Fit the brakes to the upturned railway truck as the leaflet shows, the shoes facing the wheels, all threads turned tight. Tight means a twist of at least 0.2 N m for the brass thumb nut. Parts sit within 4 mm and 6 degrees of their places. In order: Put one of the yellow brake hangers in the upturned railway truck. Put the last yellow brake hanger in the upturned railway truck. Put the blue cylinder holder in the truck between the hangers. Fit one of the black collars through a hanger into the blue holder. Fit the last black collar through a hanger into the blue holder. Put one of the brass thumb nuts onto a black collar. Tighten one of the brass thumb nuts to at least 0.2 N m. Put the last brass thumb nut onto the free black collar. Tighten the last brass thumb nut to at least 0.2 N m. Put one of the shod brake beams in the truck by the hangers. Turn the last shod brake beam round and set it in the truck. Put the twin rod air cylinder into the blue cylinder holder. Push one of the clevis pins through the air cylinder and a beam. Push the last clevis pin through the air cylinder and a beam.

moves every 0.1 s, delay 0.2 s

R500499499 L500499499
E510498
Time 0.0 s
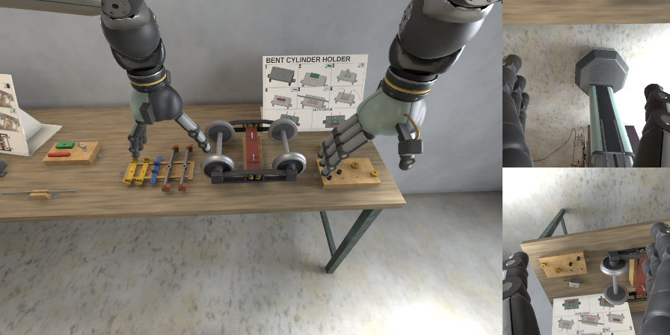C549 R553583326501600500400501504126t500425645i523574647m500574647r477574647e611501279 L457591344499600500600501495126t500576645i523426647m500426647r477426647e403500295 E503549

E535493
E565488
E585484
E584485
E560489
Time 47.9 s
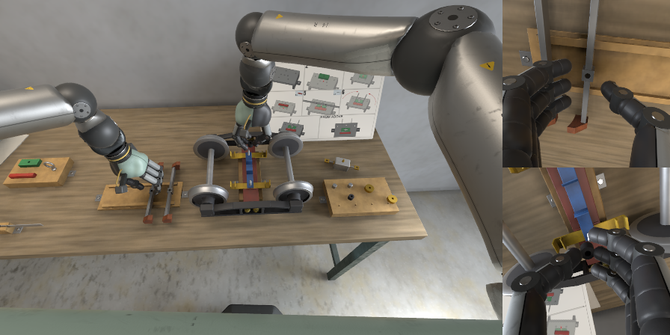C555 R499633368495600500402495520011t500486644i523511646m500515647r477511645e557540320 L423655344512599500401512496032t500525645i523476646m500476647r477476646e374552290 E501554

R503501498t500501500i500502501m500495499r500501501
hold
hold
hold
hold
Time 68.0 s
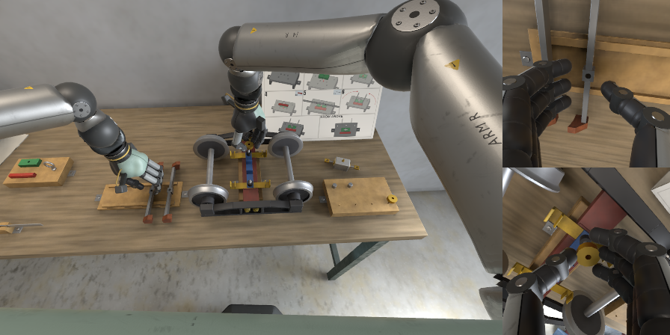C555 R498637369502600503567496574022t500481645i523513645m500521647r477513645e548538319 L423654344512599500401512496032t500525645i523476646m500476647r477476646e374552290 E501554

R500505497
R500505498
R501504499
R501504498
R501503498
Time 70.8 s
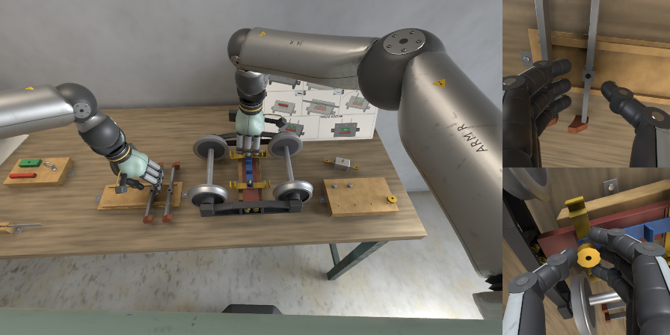C555 R499642369497600496478495403021t500482645i523512645m500521647r477512645e550547321 L423655344512599500401512496032t500525645i523476646m500476647r477476646e374552290 E501554

R501499497499556501500t500508497m500487496r500499500e509506501
R500500498500555501500i500499500e505503500
R500499498500556500500e503501501
R500499497500556501500e499499500
R500500498500556501500e498497500 Le501501503
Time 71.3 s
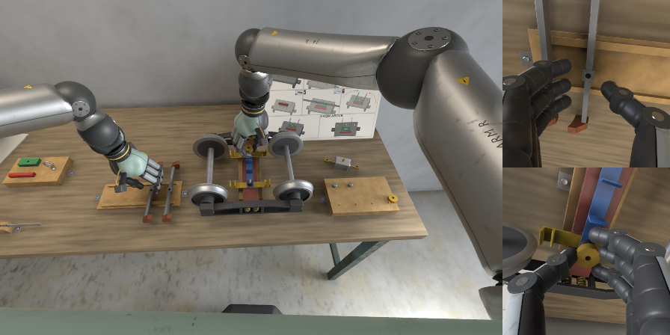C555 R499640368495600500405495469021t500482645i523512645m500520647r477512645e556547321 L423654344512599500401512496032t500525645i523476646m500476647r477476646e373552290 E501554

R500500498499556501500e494496499
R500499498499555501500e492499499
R499499499499556500500e490500500
R500499499500556500500e489499500
R500500499500556500500t500505498m500490497e489503500
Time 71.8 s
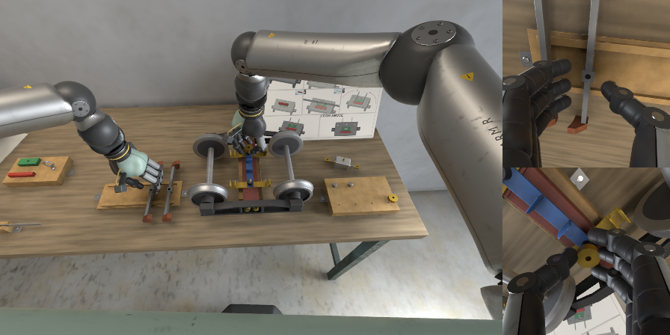C555 R498640367497600505426495567020t500482645i523511645m500520647r477512645e556544321 L423653344512599500401512496032t500525645i523476646m500476647r477476646e373552290 E501554

R500500499500556501500t500502499m500497499
R500499499500552501500t500499500m500501500
R501499499500532500500i500501500r500501500
Rt500499500i500502500r500502500
R501499498500502500500t500498500m500501500
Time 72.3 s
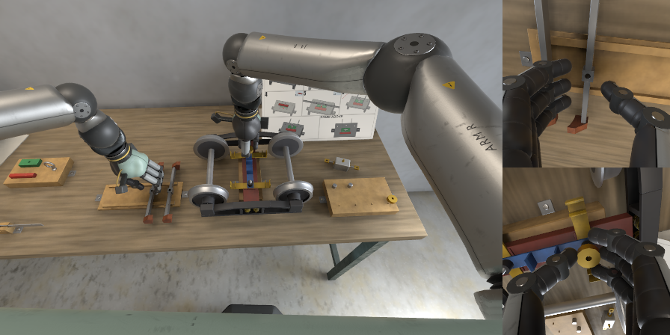C555 R498641368502600505518495598023t500482645i523511645m500522648r477512645e552549321 L423655344512599500401512496032t500525645i523476646m500476647r477476646e374553290 E501554

Rt500496500i500504500m500503500r500504500
Rt500493500i500509501m500506499r500508501
Rt500495500i500509501m500504499r500509501
Ri500508501m500500499r500507501
R501497499499495501500m500498500
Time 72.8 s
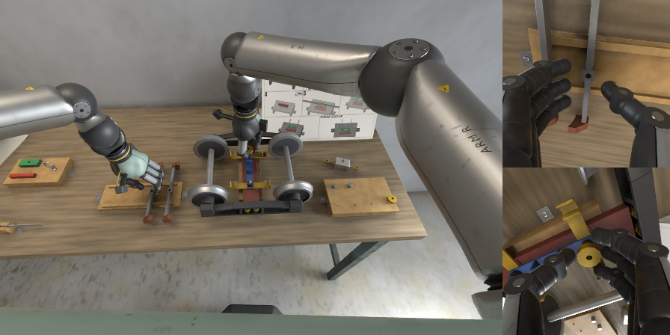C555 R498641368503600504529495596030t500478645i523516645m500525647r477516645e551549321 L423655344512599500401512496032t500525645i523476646m500476647r477476646e373553290 E501554

R503493500497484502500m500497500r500502501
R504491500496471502500e497488499
R503494500498457501500r500501500
R502498499499446500500
R502499498500443500500
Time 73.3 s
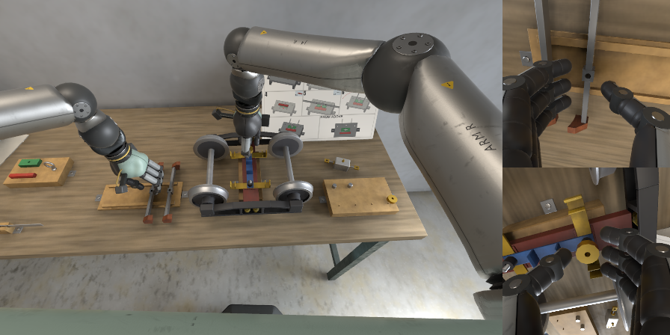C555 R498638368500600501497499600032t500475645i523523646m500524647r477523647e551544321 L423654344512599500401512496032t500525645i523476646m500476647r477476646e373552290 E501554

R502499498501442500500
R502499499501442500500e492484497
R502499499500442499500
R502498499500441499500
R501499498500442500500
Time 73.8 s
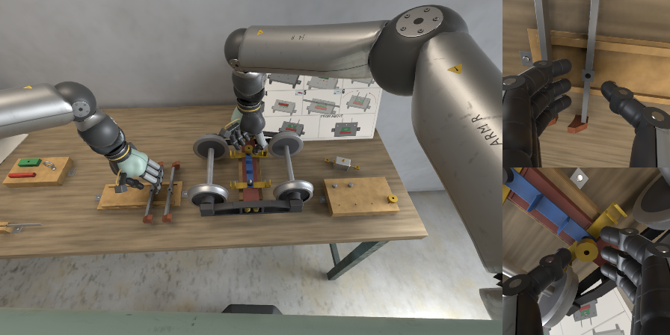C555 R498638368500600500417500555032t500475645i523523646m500524647r477524646e550538320 L423654344512599500401512496032t500525645i523476646m500476647r477476646e373552290 E501554

R502499499501443500500
R502499499501442500500
R501499499500444500500
R500499499500444500500e494501500
R500499499501444500500e498503501
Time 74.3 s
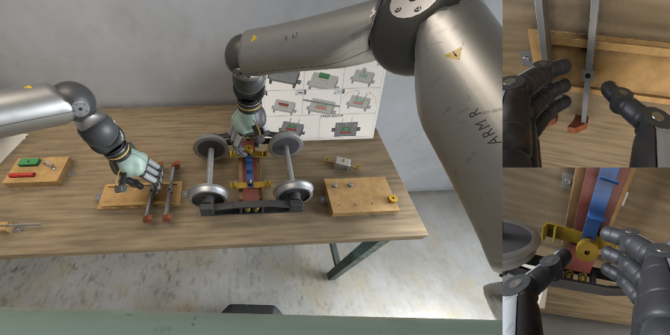C555 R499638368500600500413500452032t500475645i523523646m500524647r477524646e546531318 L423654344512599500401512496032t500525645i523476646m500476647r477476646e373552290 E501554

R501500499501443500500e498504501
R501499499501442500500e497505501
R501499499500442500500e497503500
R501499498500442500500e496503500
R500498498501442500500e497505501
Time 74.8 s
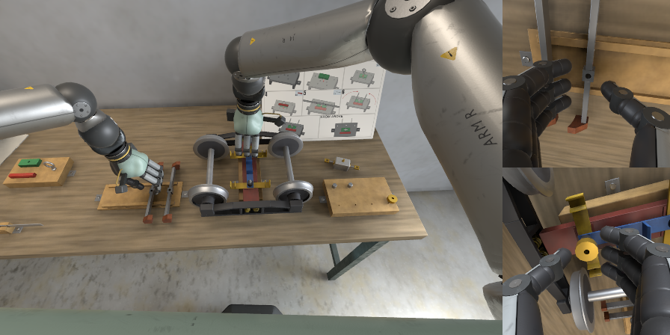C555 R498639368500600500500500400032t500475645i523523646m500524647r477524646e546531318 L423654344512599500401512496032t500525645i523476646m500476647r477476646e373552290 E501554

R500499498501442500500e498505501
R501499499501442500500e497502500
R502499499501442500500e496501500
R501499498501442500500e497504501
R501499497501442500500e498504501
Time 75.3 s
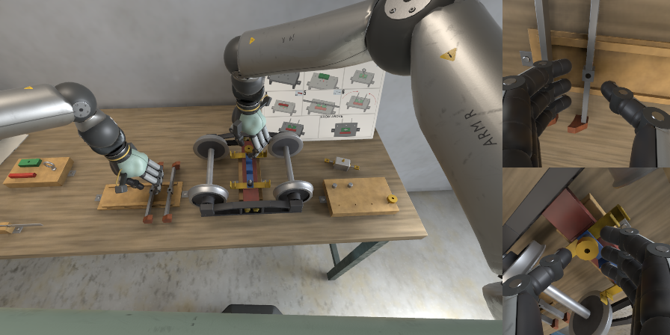C555 R498639368500600500589500454032t500475645i523523646m500524647r477524646e546531318 L423654344512599500401512496032t500525645i523476646m500476647r477476646e373552290 E501554

R502500498500442500500e496503500
R502500498500442500500e494499499
R501501498501446500500t500503500i500498500m500497500r500498500
R501504498501457500500t500505500i500496500m500495500r500495500
R501506498500471500500t500505500m500495500
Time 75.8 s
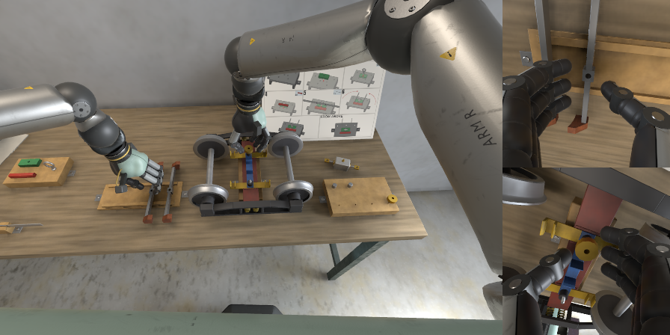C555 R498639368500600500576500565031t500475645i523523646m500524647r477524646e545529317 L423654344512599500401512496032t500525645i523476646m500476647r477476646e373552290 E501554

R501503499500486500500t500505500i500496500m500499500r500496500
Rt500505500i500496500r500495500
Ri500496500
R502499498500500500500t500507497i500498499m500495498r500498499
Rt500517492i500493497m500488496r500493497
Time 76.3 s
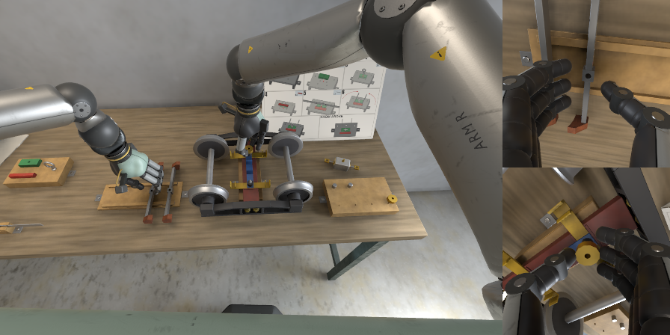C555 R498641368500600500548500588023t500480645i523518646m500521647r477518646e543528316 L423654344512599500401512496032t500525645i523476646m500476647r477476646e374552290 E501554

Rt500524488i500490496m500484495r500490496
R501499499500508500500t500521490i500492497r500492497
R501499500500529500500t500519491i500495499m500483495r500495498
R501499501500549501500t500517492m500481494r500498500e510522507
R502499502500557501500t500515494i500500501m500482495r500500501
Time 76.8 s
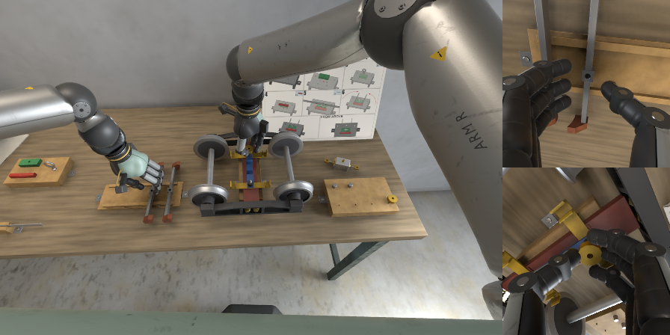C555 R498641368500600500551500586019t500485643i523509643m500522647r477508643e543529317 L424654344512599500401512496032t500525645i523476646m500476647r477476646e374552290 E501554

R502499501500558500500t500513495i500502501m500485496r500502501
R502499501500559500500t500511495i500503501m500487496
R502500500500559500500t500510496i500503501m500488497r500503501
R502500500500559501500t500508497i500503501m500489497r500503501
R502500500500558501500m500487496r500503501
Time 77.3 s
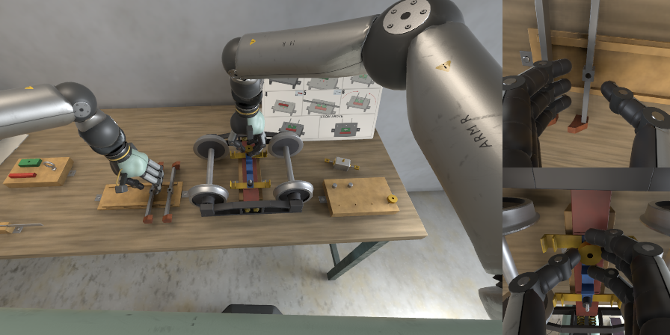C555 R497641368500600500600500504020t500485644i523508643m500522647r477508643e548538319 L424654344512599500401512496032t500525645i523476646m500476647r477476646e374552290 E501554

R502500499499557501500t500508497i500502501
R502500499499558501500m500488497e499512501
R502500499500558500500e498507501
R502500498500558500500e497503500
R502500498499558501500e496501499
